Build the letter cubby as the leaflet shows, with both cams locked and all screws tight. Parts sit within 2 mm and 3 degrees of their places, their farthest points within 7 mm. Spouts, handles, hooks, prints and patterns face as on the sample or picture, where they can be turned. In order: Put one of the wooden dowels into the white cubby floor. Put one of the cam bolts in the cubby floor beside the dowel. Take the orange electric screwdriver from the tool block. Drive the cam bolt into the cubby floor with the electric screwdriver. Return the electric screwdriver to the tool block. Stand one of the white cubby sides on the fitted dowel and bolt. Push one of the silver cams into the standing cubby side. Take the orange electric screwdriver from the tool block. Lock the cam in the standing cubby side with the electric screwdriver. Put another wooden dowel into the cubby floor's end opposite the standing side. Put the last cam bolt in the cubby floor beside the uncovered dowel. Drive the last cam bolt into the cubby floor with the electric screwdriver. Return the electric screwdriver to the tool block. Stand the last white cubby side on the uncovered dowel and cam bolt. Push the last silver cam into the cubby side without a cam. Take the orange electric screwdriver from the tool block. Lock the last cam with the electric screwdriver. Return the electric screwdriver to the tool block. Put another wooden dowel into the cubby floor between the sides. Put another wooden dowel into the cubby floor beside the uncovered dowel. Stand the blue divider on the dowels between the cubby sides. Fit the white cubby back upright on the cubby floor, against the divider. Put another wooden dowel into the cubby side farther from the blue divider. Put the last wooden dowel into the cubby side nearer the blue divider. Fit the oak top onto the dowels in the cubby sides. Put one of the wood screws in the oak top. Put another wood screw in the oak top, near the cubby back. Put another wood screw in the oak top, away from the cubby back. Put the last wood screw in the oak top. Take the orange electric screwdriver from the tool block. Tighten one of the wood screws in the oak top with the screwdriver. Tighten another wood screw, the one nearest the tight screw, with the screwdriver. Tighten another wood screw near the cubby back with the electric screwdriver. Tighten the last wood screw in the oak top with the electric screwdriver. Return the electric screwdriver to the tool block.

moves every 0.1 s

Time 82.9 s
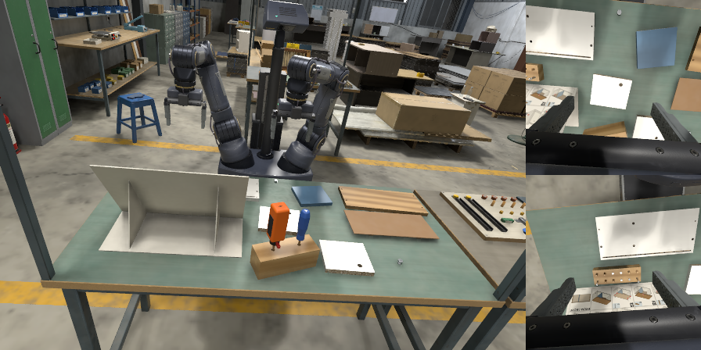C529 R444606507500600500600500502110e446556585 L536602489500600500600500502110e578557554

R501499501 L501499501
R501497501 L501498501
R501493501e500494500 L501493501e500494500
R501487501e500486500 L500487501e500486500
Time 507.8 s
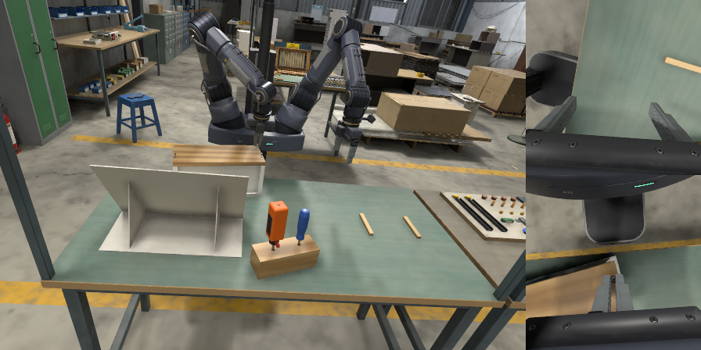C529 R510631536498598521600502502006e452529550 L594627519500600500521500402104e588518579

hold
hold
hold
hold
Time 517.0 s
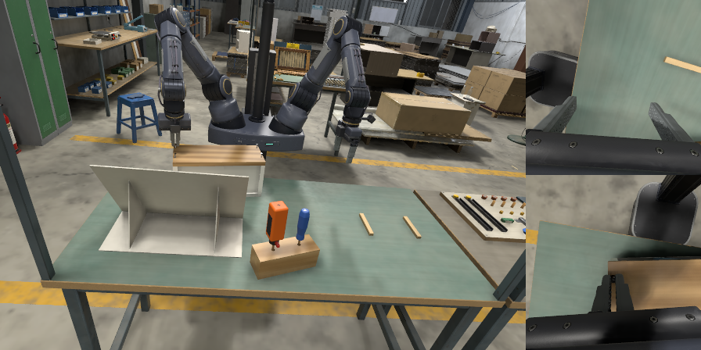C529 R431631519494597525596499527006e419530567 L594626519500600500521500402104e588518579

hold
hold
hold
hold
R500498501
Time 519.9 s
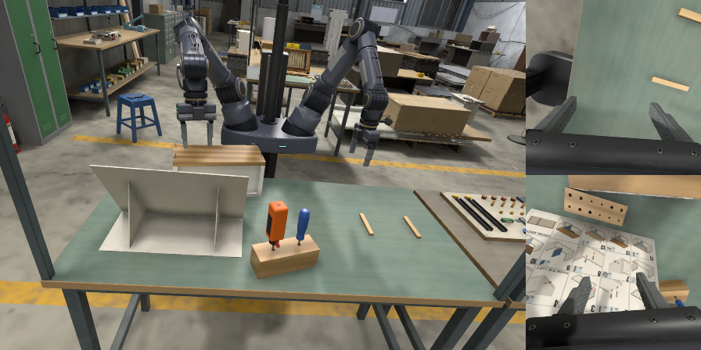C529 R465606465508598481593500536064e440535552 L613626515500600500521500402104e604518576

B513560499
B513563499
B514565499
B514565499
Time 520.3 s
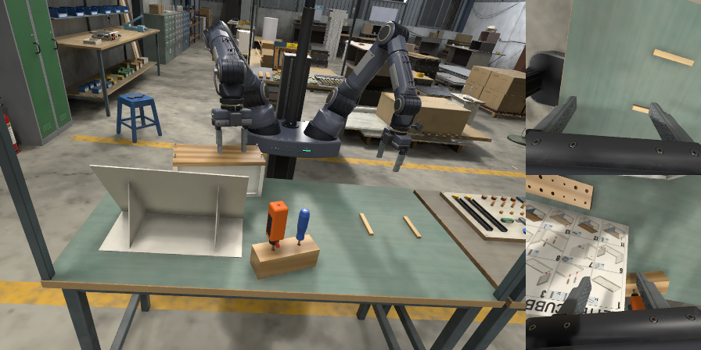C529 R492605460508598481593500535064e466535547 L641626509500600500521500402104e631518571

B513561499
B512556500
B510548500
B509542499
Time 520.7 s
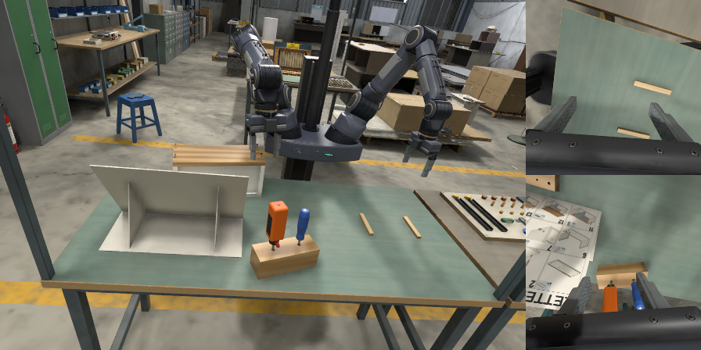C529 R516605455507598481594500535064e491535542 L664627505500600500521500402104e656518566

B507532499
B504520500
B502509500
B506502500
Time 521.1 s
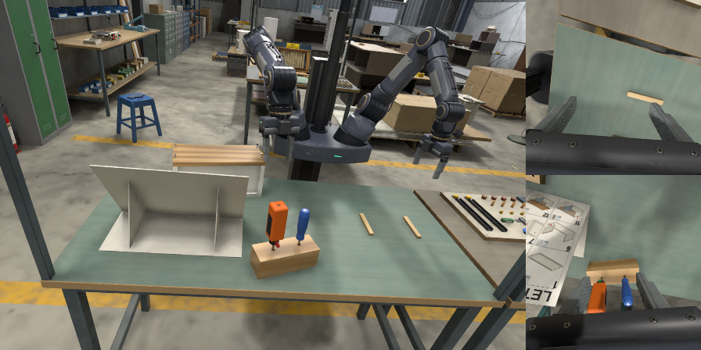C529 R523605454507598481594500535064e501535541 L672626503500600500520500402104e666518564

B518499500
B533499500
B545500499
B553501499
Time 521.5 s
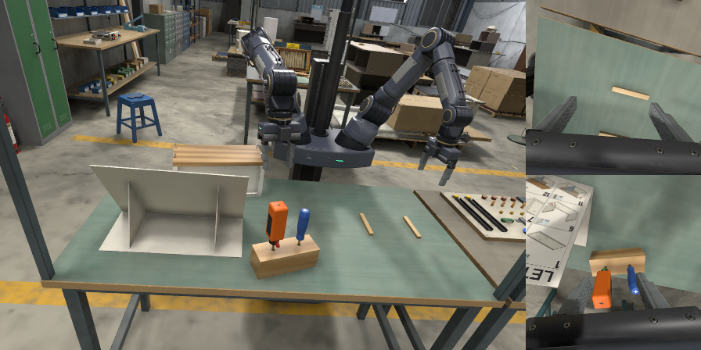C529 R523606438507598480594500535064e501535528 L671626487500600500520500402104e666518551

B556500499
B554500499
B549500499
B538500499
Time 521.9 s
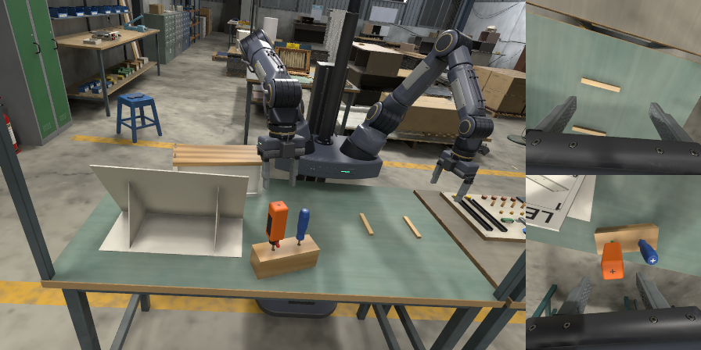C529 R523606415507598481594500535064e501535505 L671627464500600500520500402104e666518528

B525500499
hold
hold
hold
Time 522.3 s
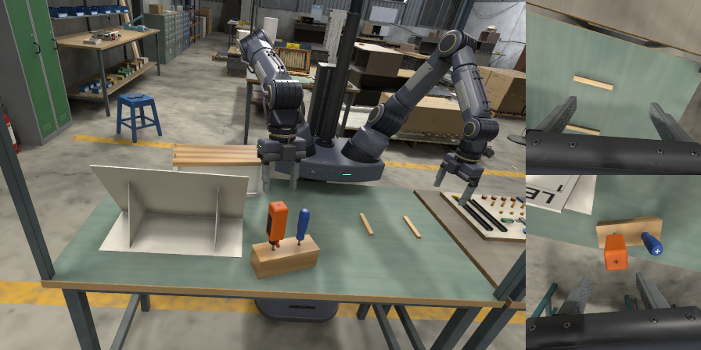C529 R522605413507598480594500535064e501534500 L671626461500600500520500402104e666518522

hold
hold
hold
hold
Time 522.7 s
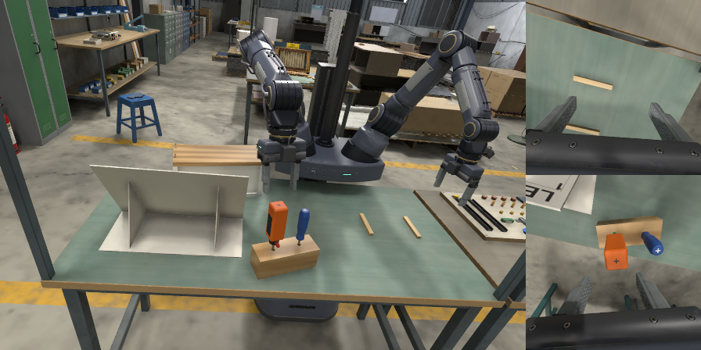C529 R522606412507598481594500535064e501535499 L671627460500600500520500402104e666518521

hold
R505509500
R510517498500499500500
R507513498
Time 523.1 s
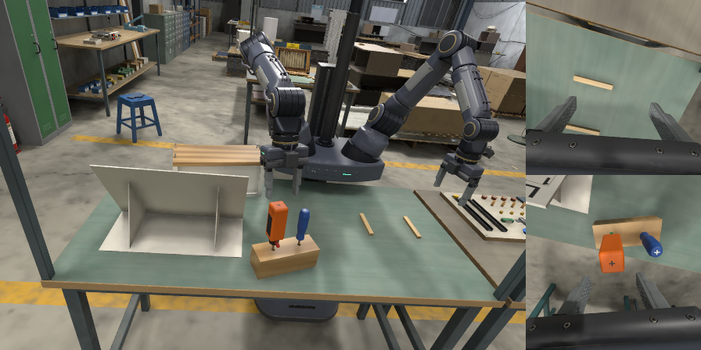C529 R525610411508598481593500536064e501536497 L671626460500600500520500402104e666518521

R502505500
hold
hold
R499512502499500499500
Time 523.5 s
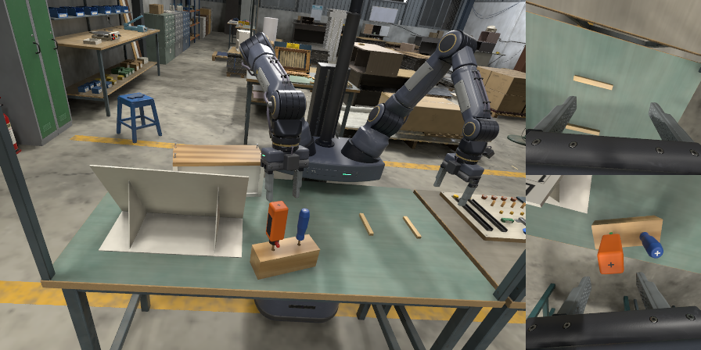C529 R525611411508598480593500536064e501536497 L671626460500600500520500402104e666518521

R498526502498501498500
R498535502498501499500
R500535501
R500537501
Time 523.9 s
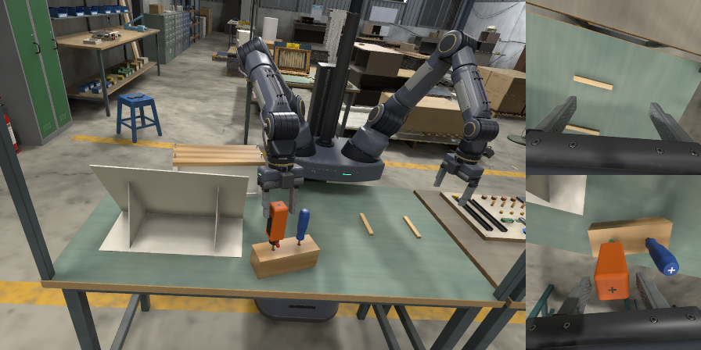C529 R525626411509597479594499535064e500539495 L671626460500600500520500402104e666518521

R499535501
R500526501
R500519502
R500509501
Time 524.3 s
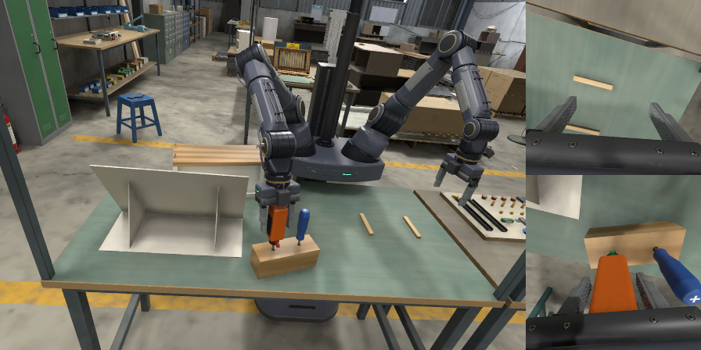C529 R524637412509597479594499535064e499544491 L671626460500600500520500402104e666518521

hold
hold
R500498501500500500460
R500499501500500500460
R500499501500500500460
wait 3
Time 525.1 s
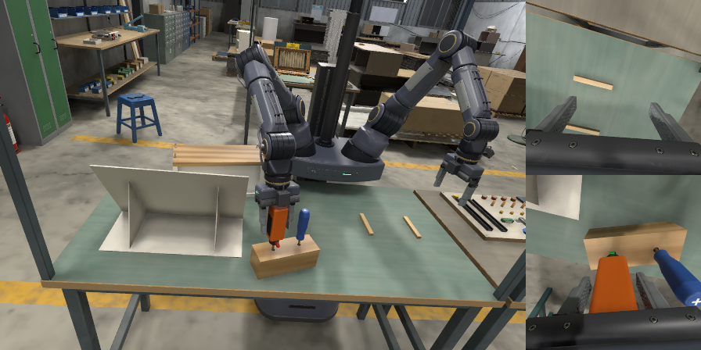C529 R524638412509597479594499535064e499544491 L671626460500600500520500402104e666518521

hold
R500499501500500500460
R500499501500500500460
R500499500500500500490
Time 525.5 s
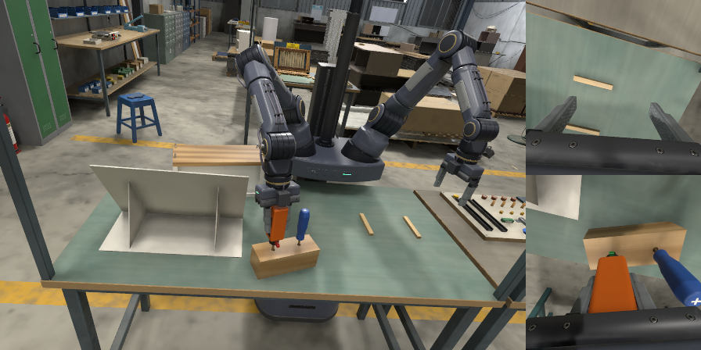C529 R525638412509597479594499535042e499544491 L671626460500600500520500402104e666518521

R500499501499500500490
R500499501499500500490
hold
hold
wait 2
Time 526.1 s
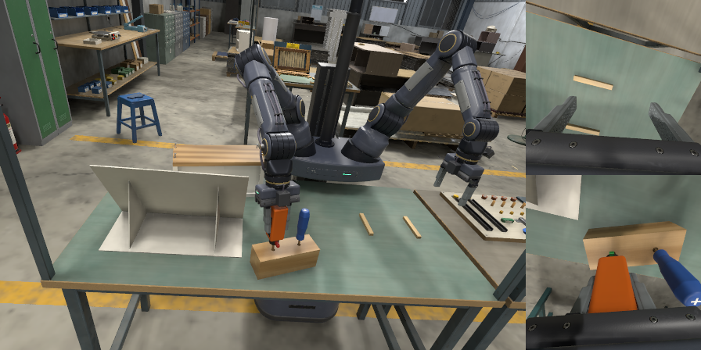C529 R525638412509597479594499535042e499544491 L671626460500600500520500402104e666518521

R500486500
R500472500
R500462501
R501462502e500489511
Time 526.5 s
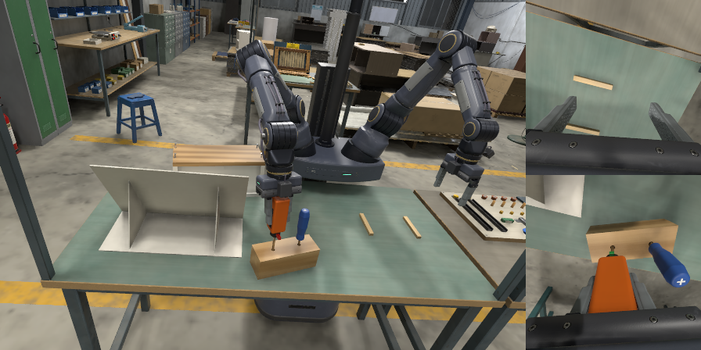C529 R525626412509597479594499535042e499539495 L671626460500600500520500402104e666518521

R503461505
R507460511500502500500
R516457522500503500500
R523460532501503500500
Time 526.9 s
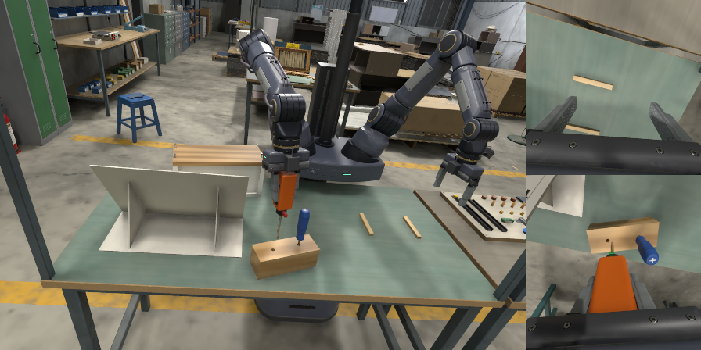C529 R528611416508597478595499532042e501533502 L671626460500600500520500402104e666518521

R527464537501503501500
R528468539501504501500
R529471540501504500500
R530473541500504500500
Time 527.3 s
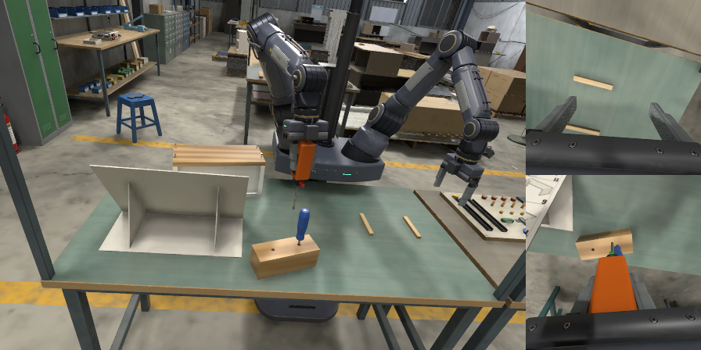C529 R540597433506598479596500527042e505522516 L671626460500600500520500402104e666518521

R532474543500504500500
R532476545501504500500
R532479544501504500500
R532482543501503500500
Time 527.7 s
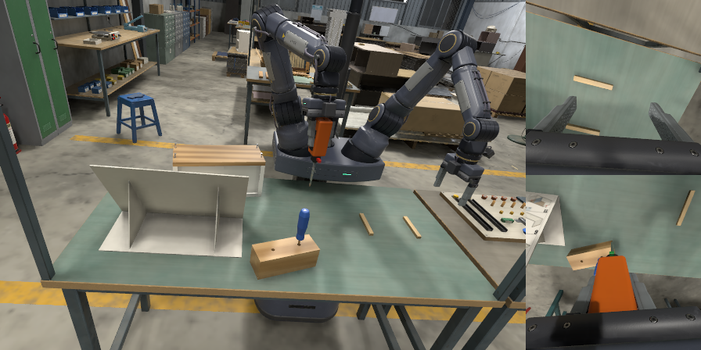C529 R553587451505598478598500521042e509516529 L671626461500600500520500402104e666518521

R527488538501503500500
R520493529
R512497517500501500500
R504498506
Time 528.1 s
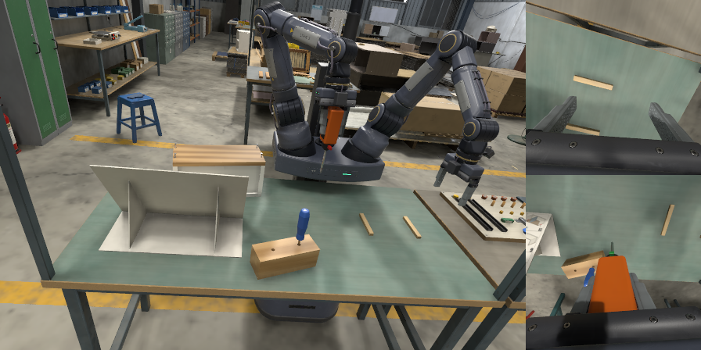C529 R562584464503598479598501518042e510515536 L672626461500600500520500402104e666518521

hold
hold
B499500500
B490500500
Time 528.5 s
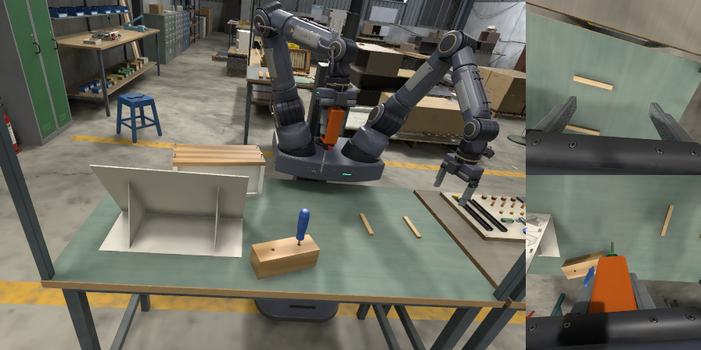C529 R562584464504598479598500518042e510515536 L671626460500600500520500402104e666518521

B475500500
B461500500
B453499500
B451499500
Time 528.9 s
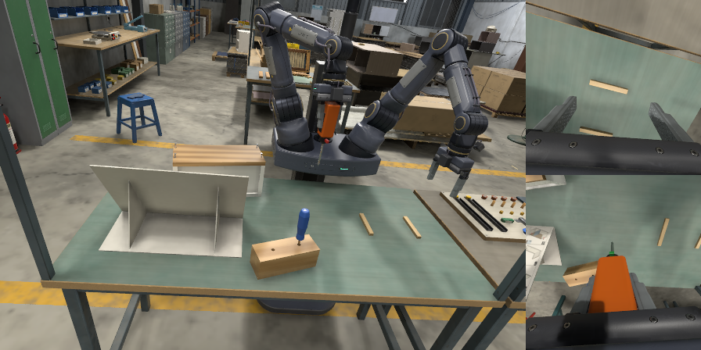C529 R562584480504598479598500518042e509515552 L671626476500600500520500402104e666518537

B460500500
B475500500
B490499500
R499501496501500500500 B494494500
